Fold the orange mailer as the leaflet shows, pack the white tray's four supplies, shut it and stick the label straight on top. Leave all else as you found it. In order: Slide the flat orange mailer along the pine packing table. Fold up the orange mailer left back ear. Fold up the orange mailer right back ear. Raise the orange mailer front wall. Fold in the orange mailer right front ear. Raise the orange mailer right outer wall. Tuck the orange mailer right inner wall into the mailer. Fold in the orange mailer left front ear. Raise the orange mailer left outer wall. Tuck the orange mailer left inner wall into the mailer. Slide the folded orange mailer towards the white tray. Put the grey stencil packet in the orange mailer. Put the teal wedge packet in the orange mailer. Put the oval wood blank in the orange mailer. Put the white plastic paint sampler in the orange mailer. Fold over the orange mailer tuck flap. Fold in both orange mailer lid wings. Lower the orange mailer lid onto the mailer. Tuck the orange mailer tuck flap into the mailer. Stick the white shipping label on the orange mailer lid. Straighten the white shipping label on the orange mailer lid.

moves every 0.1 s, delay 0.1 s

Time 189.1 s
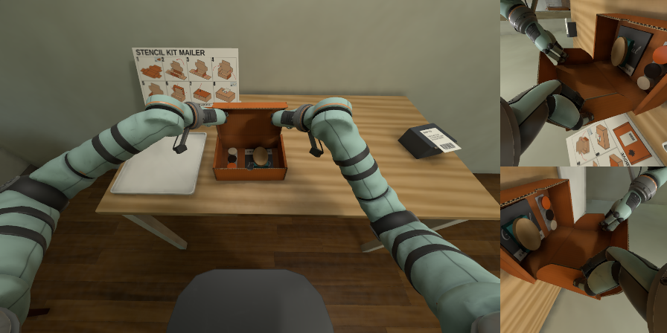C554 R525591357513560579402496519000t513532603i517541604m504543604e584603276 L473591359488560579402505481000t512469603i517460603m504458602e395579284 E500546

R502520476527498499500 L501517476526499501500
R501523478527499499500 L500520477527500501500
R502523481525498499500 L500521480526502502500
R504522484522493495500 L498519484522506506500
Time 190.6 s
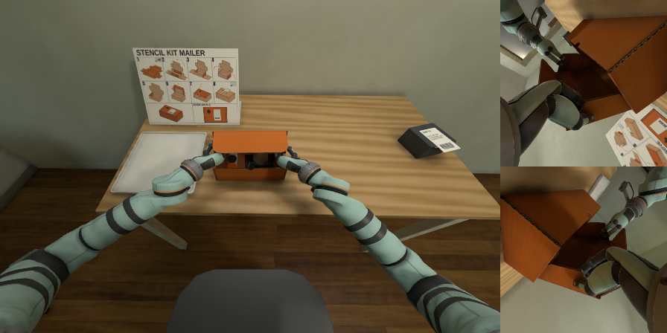C554 R527603346503509600400496503000t513532603i518541604m504544603e595612248 L472602348496509599400504495000t513470604i518460603m503458602e393601259 E500546

Lt500501500i499498500m500498500
Lt500501499i500498500m500497500
Lt500503499i500496500m500496500
Lt500510500i500486502m500488502
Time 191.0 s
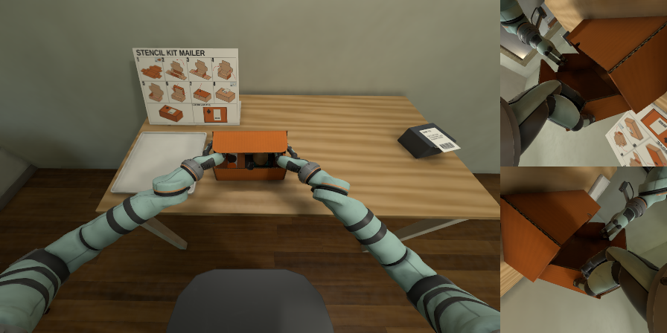C554 R527603346503509600400496503000t513532603i517541604m504544604e595612248 L472602348495510599400503495004t513473604i517458603m504456602e393601259 E500546

Lt500517500i500481502m500486502
Lt500519501i500479502m500483502
Lt500518501i500477501m500482502
Lt500517501i500478501m500480502
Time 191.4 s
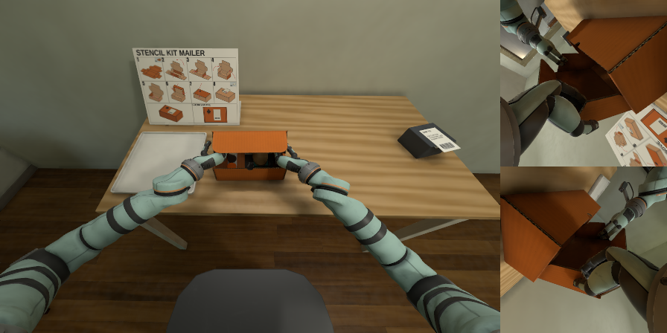C554 R527603346503509600400496503000t513532603i517541604m504544604e595612248 L472602348495510599400503495038t512489604i517438605m503440604e393601259 E500546

Lt500511500i500484500m500481500
hold
Lm500494499
hold
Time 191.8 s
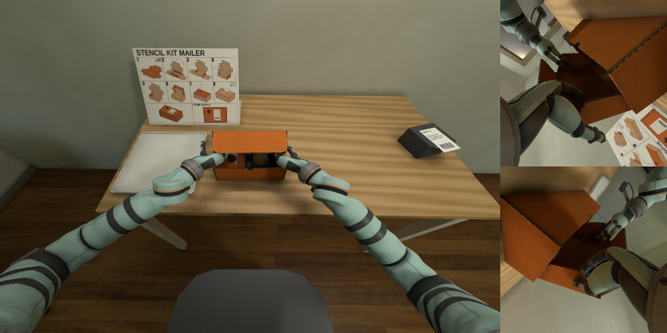C554 R527603346503509600400496503000t513532603i517541604m504544604e595612248 L472602348495510599400503495070t512502604i517419606m503419605e393601259 E500546

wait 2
L500499498
L499501481
L497503458
L478500463492500500500
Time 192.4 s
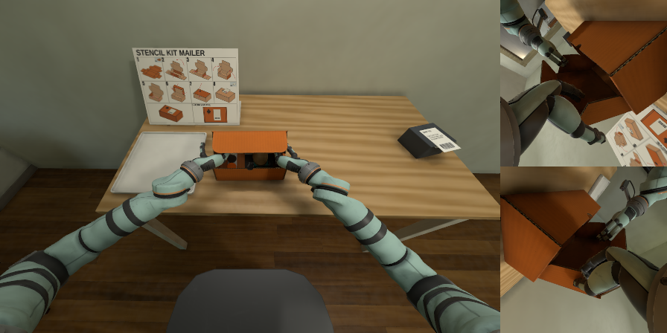C554 R527603346503509600400496503000t513532603i517541604m504544604e595612248 L472603342495510599400503495071t512503604i517419606m503419605e392603251 E500546

Ri498481488m500500501 L452496487481500499500
L454480510476494492500
L472459522475486482500
Rm500499499 L485448525476481477500
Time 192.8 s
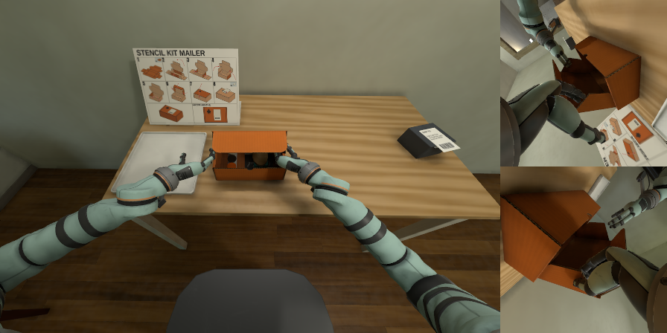C554 R527603346503509600400496503000t513532603i518541604m504544605e596612248 L456598339492537592401510487071t512503604i517419606m503419605e377583256 E500546

L488446525476479476500e501469536
L497452522476479476500
L510461518477480476500
L524476512477480476500
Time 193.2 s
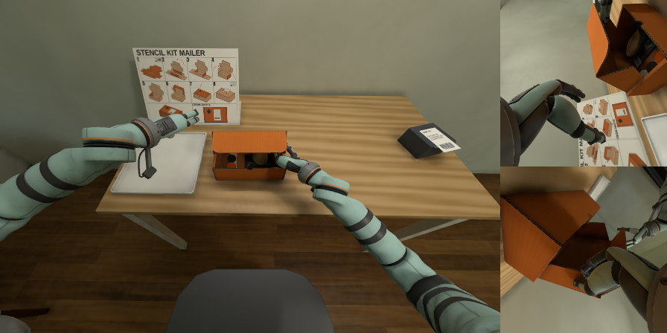C554 R527603346503509600400496503000t513532603i518541604m504544604e595612248 L453578348487572568420533450071t512503604i517419606m503419605e381573273 E500546

L533492506477480477500
L536501502477480477500
L535504500477479476500
L534507499477479476500
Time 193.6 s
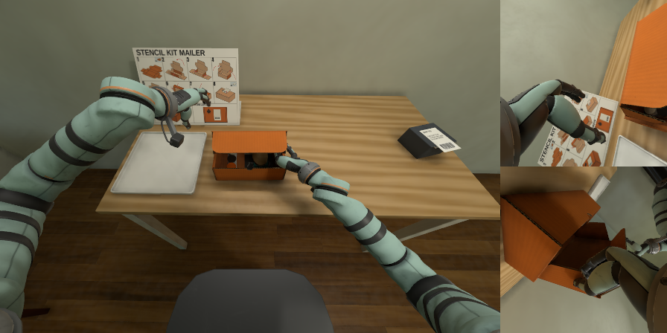C554 R527603346503509600400496503000t513532603i518541604m504544604e595612248 L467576350501594535453532418071t512503604i517419606m503419605e397574288 E500546

L534509498477480476500
L534510497477480476500
L535511496477479476500
L535513494478479476500
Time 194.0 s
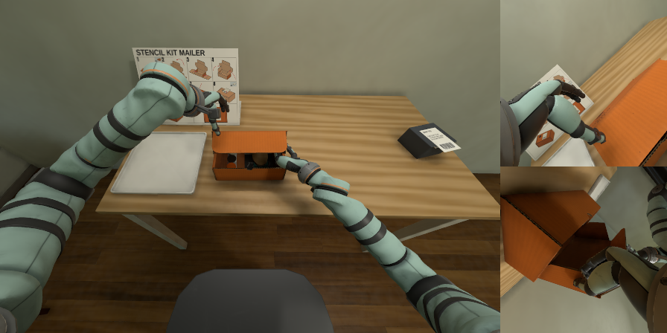C554 R527603346503509600400496503000t513532603i518541604m504544604e595612248 L484581348530595505490509401071t512503604i517419606m503419605e410577295 E500546

L535514492478480476500
L524516494484486483500
L509517497
L501512498
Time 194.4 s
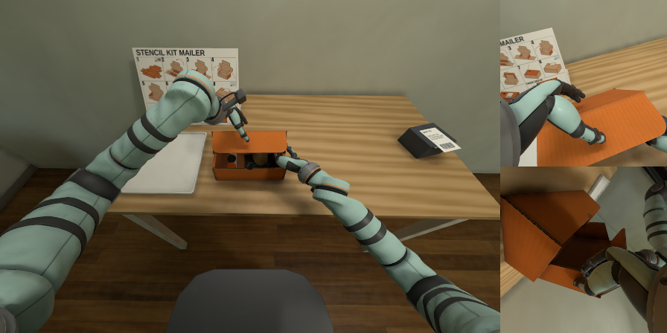C554 R526603346503509600400496503000t513532603i518541604m504545604e595612248 L497588346556582491513481403071t512503604i517419606m503419605e416583295 E500546

L499505499500500500500
hold
L500498499
Rt502521491i498482489
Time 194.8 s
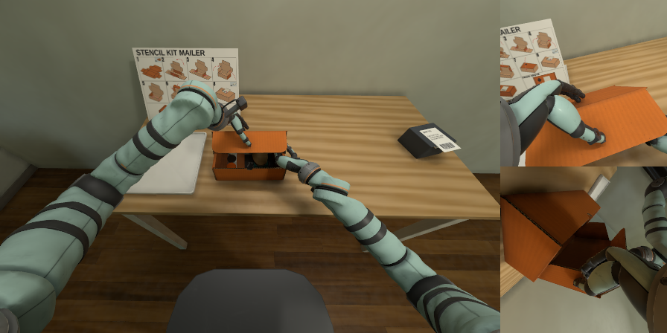C554 R527603346503509600400496503000t513532603i518541604m504545604e595612248 L497591346556582491513480403071t512503604i517419606m504419605e416584294 E500546

Rt501510497i499491496m500499500
Rt500499500i500501500m500501500
hold
Rt500499500i500502500m500502500
Rt500498500i500502500m500503500
Rt500496500i500503500m500504500
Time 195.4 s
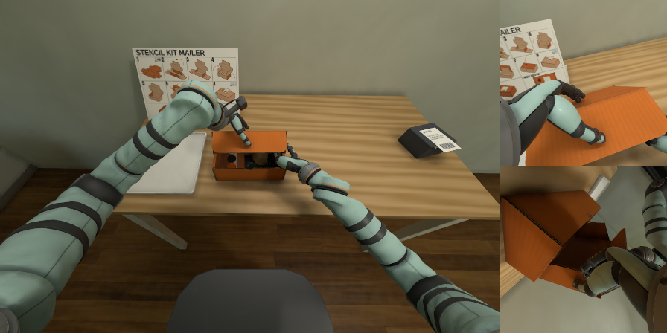C554 R527604346503509600400496503003t513530604i518544604m504546605e595612248 L497590346556582491513480403072t512503604i517419606m504418605e416584294 E500546

Rt500492500i500511500m500508500
Rt500494501i500510501m500507501
Rm500506501
hold
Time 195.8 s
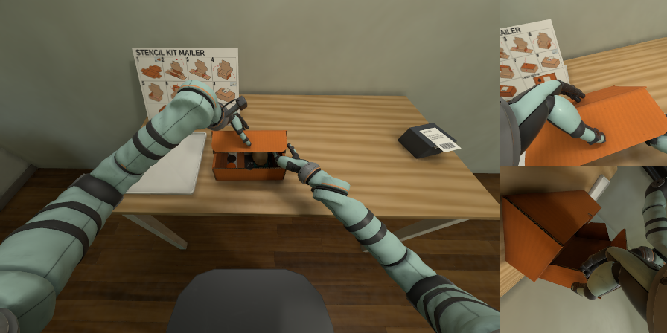C554 R527603346503509600400496503018t512523604i518554605m504554605e595612248 L497590346556582491513481403072t512503604i517419606m504418605e416584294 E500546

hold
Ri500501500
Lm500500501
hold
R500498484
R501498464
R519498469490500500500 Lm499501500
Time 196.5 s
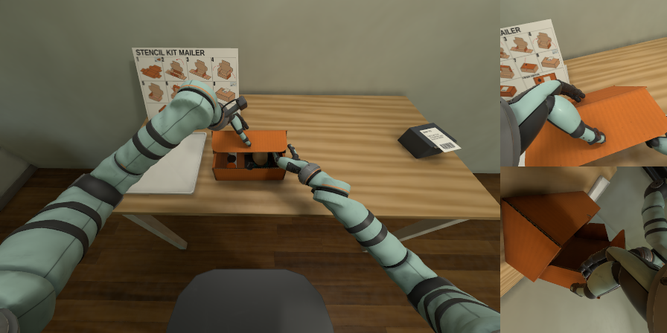C554 R527603341503510600400496503020t513523605i518556605m504555605e596614241 L497591345556582491513480403072t512503604i517419606m504418606e416584294 E500546

R542496490477500500500e550463507
R536497504468501501500
R511500509463503503500 Lm500502500
R496502509460505504500
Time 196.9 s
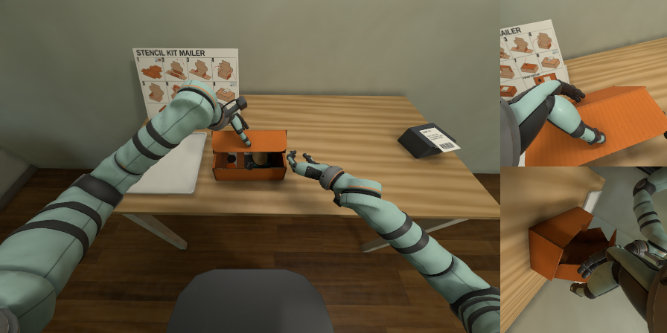C554 R538604337503545589400496505020t512523605i518556605m504555606e611599251 L496590346556582491513481403072t512503604i517419606m503418606e416584294 E500546

R492503508460505504500 Lm500502499
R493505507467498512500e498480533
R495509507476491525500e497497508
R497511508482488533500e492511498
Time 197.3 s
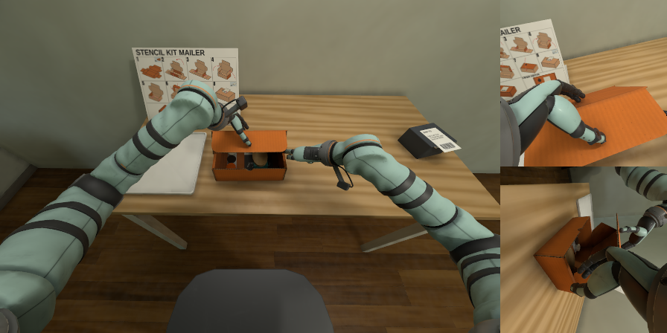C554 R536609339493584554401486509020t512523605i518556605m504555605e611591264 L497591345556582491513480403072t513503604i517419606m503419605e417584294 E500546

R497513509485488534500e481522498
R496513506490492525500
R496512502496497511500m499501500 Lm500502501
R497512499
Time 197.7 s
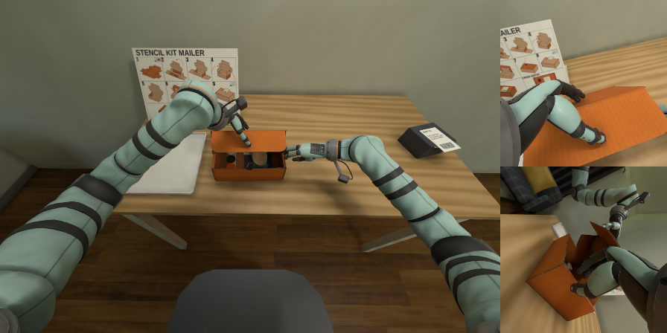C554 R533615342452581534415448502020t512523605i518556605m504555605e604599263 L496591345556582491513481403072t513503604i517419606m503419604e416584294 E500546

R498512498
R499508499m500502500
R499506499
Ri501497500
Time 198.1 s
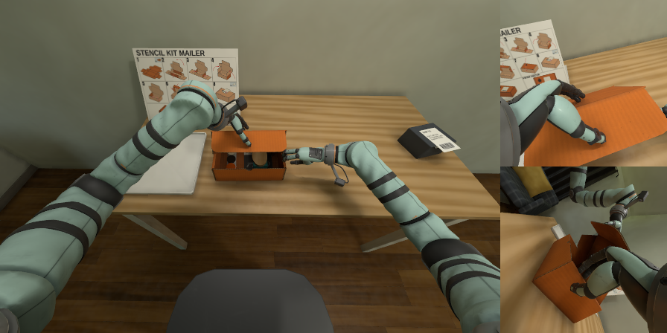C554 R533618342451580534415447502022t512523605i517558605m503557605e603600263 L496590346556582491513481403072t513503604i517419606m503418605e416584294 E500546

Rm501499500
Ri501495500m501498500
L498502500505500500500
Ri500494499 L496506500511500500500
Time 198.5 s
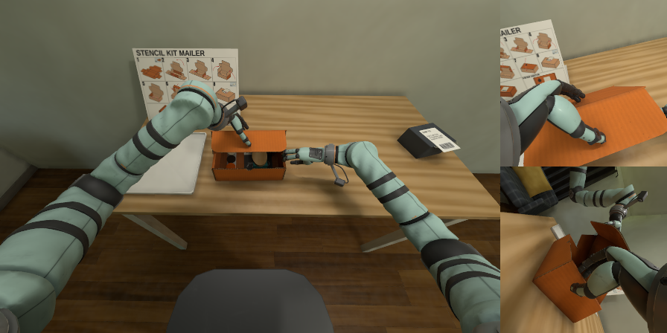C554 R533618342450580534416446502022t512523605i518559606m503557605e603600263 L496591346556582494513484402072t513503604i517419606m503419605e416585294 E500546

Ri500494499m501497500 L496510502514500500500
Ri500493499 L498513505515500500500
L499515508512500500500
Ri500493499m501497500 L499516509508500500500
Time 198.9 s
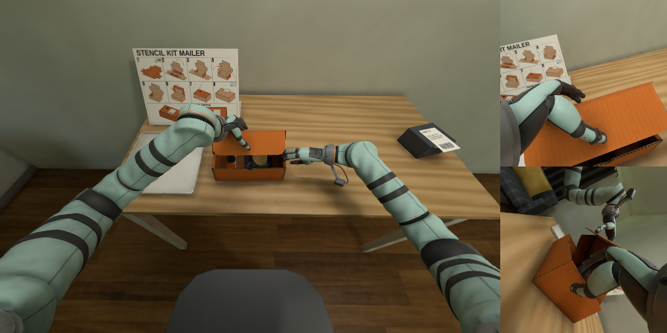C554 R533618342450580534416446502021t512523605i518557606m503557605e603600263 L496596349556582510513503401072t514504604i517419606m503420605e414592288 E500546

L499519504508499500500m500499500
Ri500493499 L499523496512499500500t498498501
Rm501497499 L499521492512500500500t497498501m500499500
Ri501492498 L500518493508500500500t497497501
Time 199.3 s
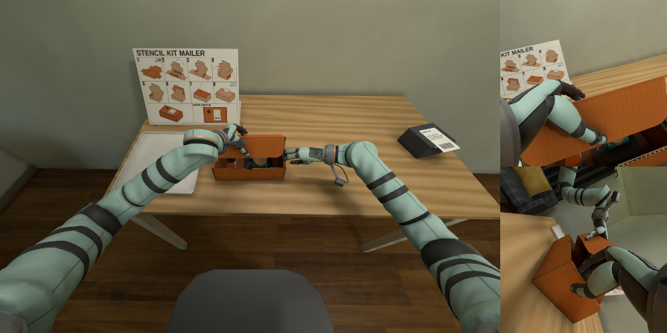C554 R533618342450580534416446502021t512523605i517557606m504556606e603600264 L496605349556580522513518402075t514505604i517419606m504417605e413599281 E500546

L500515495504500500500m499500500
L500511496503500500500t500494501i500502500m499503500
L499508497t502492502i500504501m499507501
Rm500497500 Lt502493501m498508501
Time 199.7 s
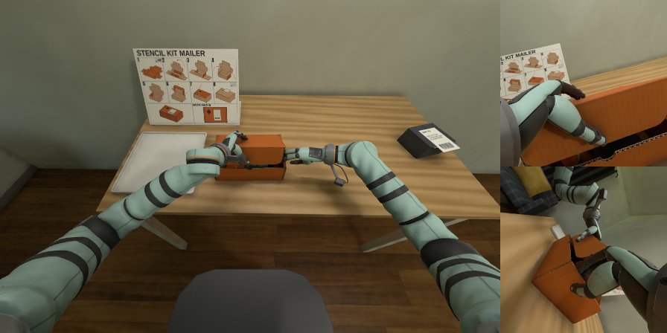C554 R533618343450580534416446502020t512523605i518556605m504556605e603600264 L496609347556578527513524404076t513504605i518419606m505413604e412603277 E500546

Ri500493499 Lm498509501
Lm497509501
Rm499498500
Ri499493498 L500504498497500500500
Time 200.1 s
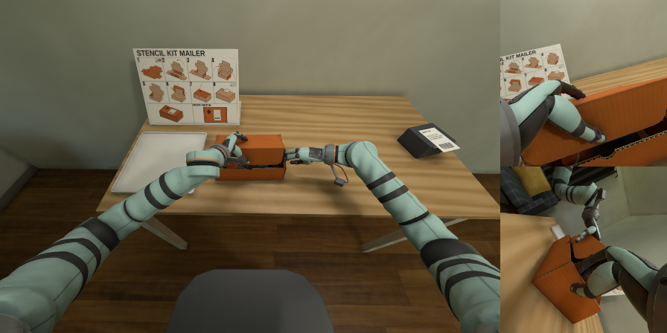C554 R533618343450580534416446502020t512523605i518556606m504555605e603600264 L496609347556578527513524404074t513503605i518420606m505413604e412603277 E500546

L499507495494500500500
R502499499 L499506491487500500500t502495501m497510501
R507488497m500498499 L500504486479500500500t499494501m498508501
R523477498 L500506484478500500500
